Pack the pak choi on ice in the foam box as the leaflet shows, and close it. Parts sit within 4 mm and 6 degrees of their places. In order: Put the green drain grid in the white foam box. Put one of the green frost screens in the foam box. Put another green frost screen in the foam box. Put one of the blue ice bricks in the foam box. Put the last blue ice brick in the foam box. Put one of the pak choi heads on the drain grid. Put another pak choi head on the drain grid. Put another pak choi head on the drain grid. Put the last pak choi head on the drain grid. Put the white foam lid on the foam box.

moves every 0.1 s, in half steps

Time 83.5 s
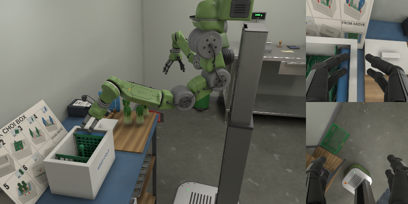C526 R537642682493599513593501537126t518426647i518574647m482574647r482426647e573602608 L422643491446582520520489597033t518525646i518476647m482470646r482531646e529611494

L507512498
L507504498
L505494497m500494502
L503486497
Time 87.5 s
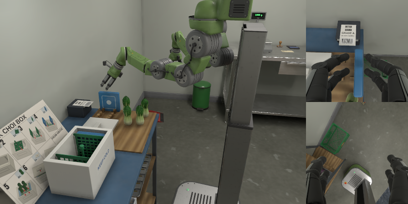C526 R536642683493599513593501537126t518426647i518574647m482574647r482426647e573602607 L422640607445583510519501598033t518524647i518476647m482476647r482525647e509592543

hold
hold
hold
hold
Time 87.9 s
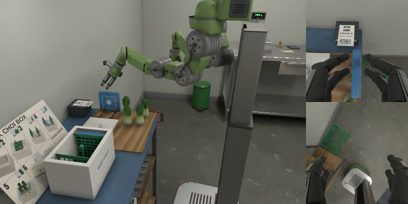C526 R536642682493599513593501537126t518426647i518574647m482574647r482426647e573602607 L423640608444582511519500598033t518524647i518476647m482476647r482525647e509592543

L501500498
L501508498
L501522496
L502532494
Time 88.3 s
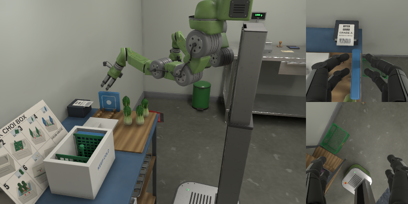C526 R536642682493599513593501537126t518426647i518574647m482574647r482426647e573602607 L422642608445583511519500598033t518524647i518476647m482476647r482525647e509592543

L500536494
L502536494
L501530496
L503522499
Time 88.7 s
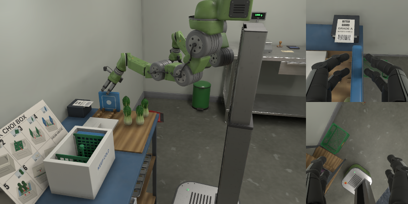C526 R536642682493599513593501537126t518426647i518574647m482574647r482426647e573602607 L422650607445583511519500598033t518524647i518476647m482476647r482525647e509595543

L501508498
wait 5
L501498496
hold
hold
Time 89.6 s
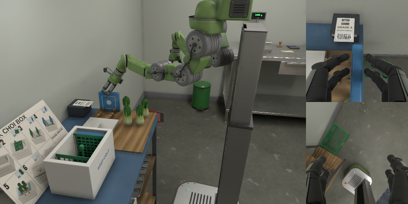C526 R536642682493599513593501537126t518426647i518574647m482574647r482426647e573602607 L422651607444582511519500598033t518524647i518476647m482476647r482525647e509595543

Lm500508500r500492500
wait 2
Lm500505500r500495499
Lm500507499r500492498
Lm500510498r500489497
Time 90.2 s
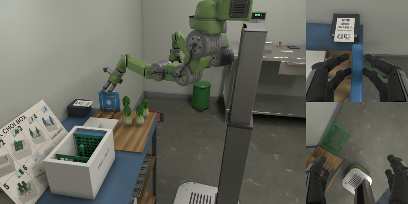C526 R536642682493599513593501537126t518426647i518574647m482574647r482426647e573602607 L422651607444583511519500598033t518524647i518476647m482481648r482519647e509595543

Lm500512497r500486496
Lm500514495r500485495
Lm500515494r500484494
hold
L501498496
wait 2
L501490496
L501480496
L501456498
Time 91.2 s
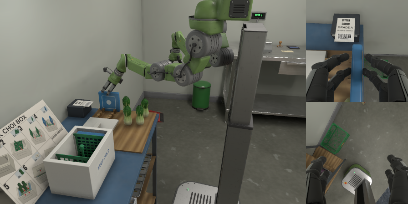C526 R536642682493599513593501537126t518426647i518574647m482574647r482426647e573602607 L422650607445583511519500598033t518524647i518476647m482482647r482519647e509595543

L503436499
L505426497
L505432497
L503454499
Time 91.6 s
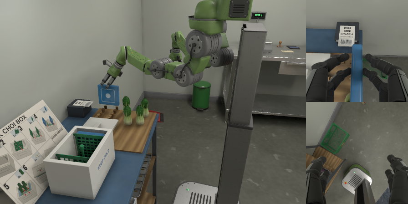C526 R536642682493599513593501537126t518426647i518574647m482574647r482426647e573602607 L422637607444582511519500598033t518524647i518476647m482482647r482519647e509591543

hold
L501498496
hold
hold
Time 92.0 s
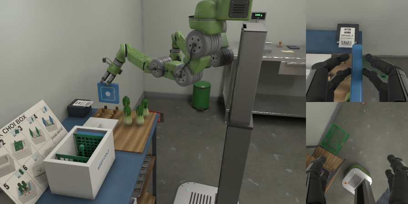C526 R536642682493599513593501537126t518426647i518574647m482574647r482426647e573602607 L422636607444582511519500598033t518524647i518476647m482482647r482519647e509590543

L502490492
L502486486
L503478472
L502472456
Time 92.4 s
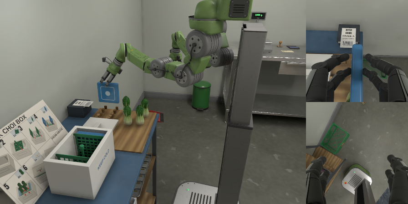C526 R536642682493599513593501537126t518426647i518574647m482574647r482426647e573602607 L422634605444582511519500598033t518524647i518476647m482482647r482519647e510591541

L498464436
L497462419
L496460402
L497460394
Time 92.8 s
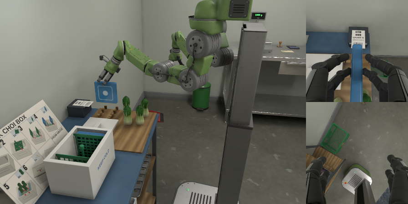C526 R536642682493599513593501537126t518426647i518574647m482574647r482426647e573602607 L421627590444582511519500598033t518524647i518476647m482482647r482519647e512593532

L497460387
L497464387
L497466386
L495468385
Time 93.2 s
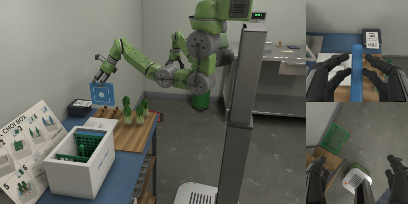C526 R536642682493599513593501537126t518426647i518574647m482574647r482426647e573602607 L420620567444582511519500598033t518524647i518476647m482482647r482519647e516595520

L496470383
L496472383
L496472383
L495474385
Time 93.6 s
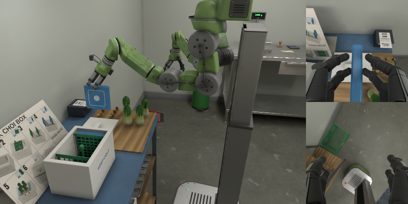C526 R536642682493599513593501537126t518426647i518574647m482574647r482426647e573602608 L419614543444582511519499598033t518524647i518476647m482482647r482519647e519596510

L497474386
L497476386
L497478386
L497478386
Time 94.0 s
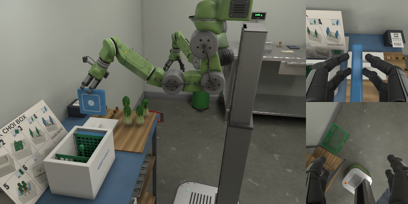C526 R536642682493599513593501537126t518426647i518574647m482574647r482426647e573602608 L418610519444582511519499598033t518524647i518476647m482482647r482519647e520595502

L497480386
L497480386
L497484386
L496482383
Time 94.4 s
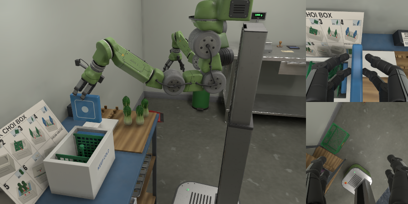C526 R536642682493599513593501537126t518426647i518574647m482574647r482426647e573602608 L417607496445582511519499598033t518524647i518476647m482482647r482519647e519592495

L498486384
L497486386
L497490386
L497492386
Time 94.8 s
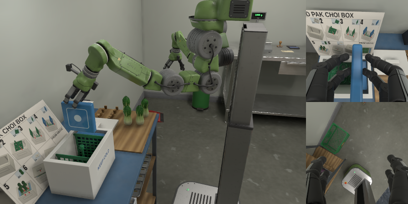C526 R536642682493599513593501537126t518426647i518574647m482574647r482426647e573602608 L415605471445582512519499598033t518524647i518476647m482482647r482519647e515589486

L499498386
L498502390
L499504399
L500506410
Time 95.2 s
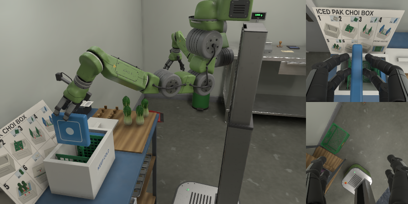C526 R536641682493599513593501537126t518426647i518574647m482574647r482426647e573602608 L414606448445583512519499598033t518524647i518476647m482482647r482519647e510586476

L500508429
L500506448
L502502469
L503500484
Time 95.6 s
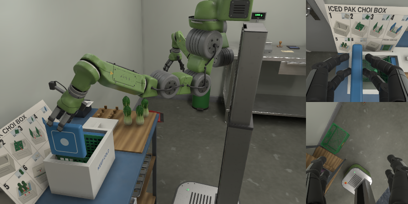C526 R536641682493599514593501537126t518426647i518574647m482574647r482426647e573602608 L413608436445582511519499598033t518524647i518476647m482482647r482519647e508584469

hold
hold
hold
L504494501498500499500
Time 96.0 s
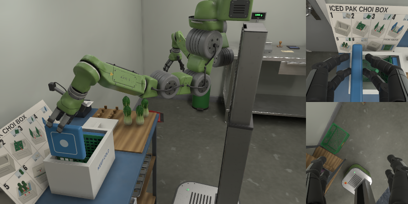C526 R536641682494599514593501537126t518426647i518574647m482574647r482426647e573602607 L413608435445582511519500598033t518524647i518476647m482482647r482519647e508584469

L504494501
hold
hold
hold
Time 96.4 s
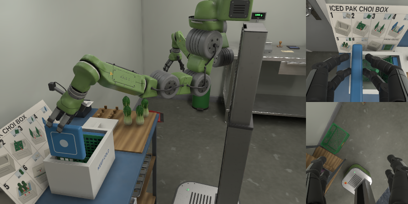C526 R536641682494599514593501537126t518426647i518574647m482574647r482426647e573602607 L413608435445583511519500598033t518524647i518476647m482482647r482519647e508584469

L505494504
L506494506
hold
hold
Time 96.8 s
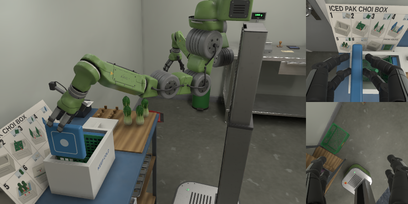C526 R536641682494599514593501537126t518426647i518574647m482574647r482426647e573602607 L414608436445583510519500598033t518524647i518476647m482482647r482519647e508584470

Le487536494
hold
L506496502
L510500501
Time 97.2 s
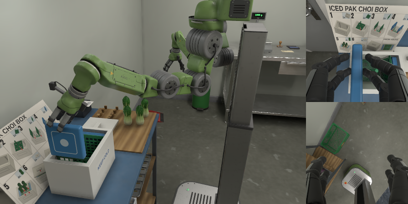C526 R536641682494599514593501537126t518426647i518574647m482574647r482426647e573602607 L414608436445583511519500598033t518524647i518476647m482482647r482519647e508584470

L513506500502500501500
L510512501
L506516502
L504518501
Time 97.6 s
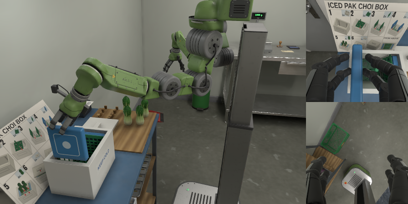C526 R536641682493599514593501537126t518426647i518574647m482574647r482426647e573602607 L415611436445582511519499598033t518524647i518476647m482482647r482519647e509586470

L503522499
L503528499
L504540499
L504558499
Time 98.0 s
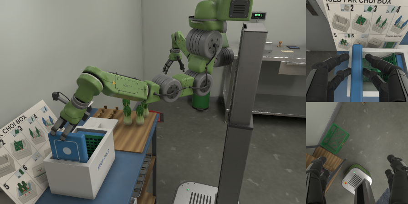C526 R536641682494599514593501537126t518426647i518574647m482574647r482426647e573602607 L415618435445582511519499598033t518524647i518476647m482482647r482519647e510590470

L504572499
L504574501
L504564501
L504548501
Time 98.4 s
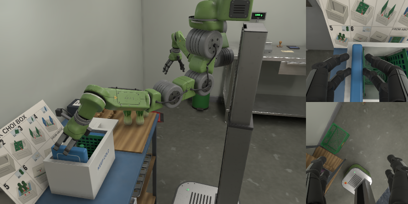C526 R536641682494599514593501537126t518426647i518574647m482574647r482426647e573602607 L415634435445583512519499598033t518524647i518476647m482482647r482519647e512596471

L504532501
L504520501
L504510501
hold
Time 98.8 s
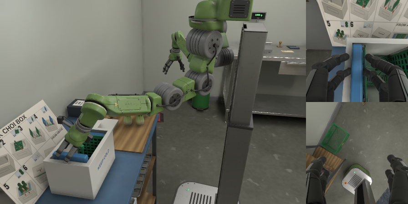C526 R536641682494599514593501537126t518426647i518574647m482574647r482426647e573602607 L415640435444582511519499598033t518524647i518476647m482482647r482519647e513599472

Lm500503499r500497499
Lm500505498r500495498
Lm500507497r500492497
Lm500509497r500489496
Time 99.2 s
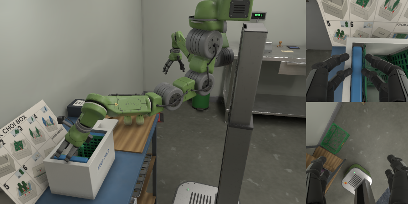C526 R536641682493599514593501537126t518426647i518574647m482574647r482426647e573602607 L415640435444582511519500598033t518524647i518476647m482485646r482516646e513599472

L504502501m500502499r500497499
Lm500498501r500503501
L502502501m500496502r500505502
hold
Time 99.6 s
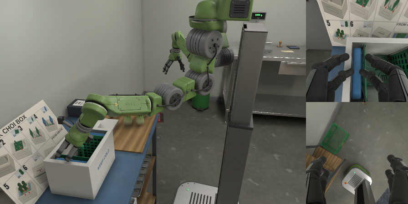C526 R536641682493599514593501537126t518426647i518574647m482574647r482426647e573602608 L415640435445582511519499598033t518524647i518476647m482486646r482514646e513599472

Lm500498501
Lm500498501
Lt500498500i500502500m500492500r500507500
L504490501t500504500i500496500m500485500r500512500
L503476503t500505500i500495500m500482500r500512500
